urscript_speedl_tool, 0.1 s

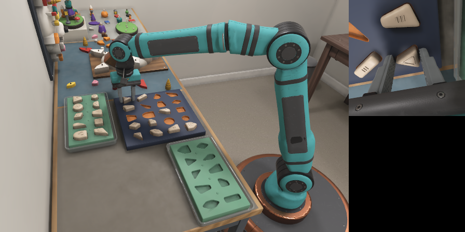R -160 638 876, 0 100 0, -95 0 -33, 41. Base. Camera 673, 4 64 77, 100 -6 0

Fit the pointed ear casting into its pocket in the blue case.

speedl(in_tool([0.000, -0.001, -0.060, 0.00, 0.00, 0.00]), a=5)
rq_move(146)
set_base([0.000, 0.000, 0.00])
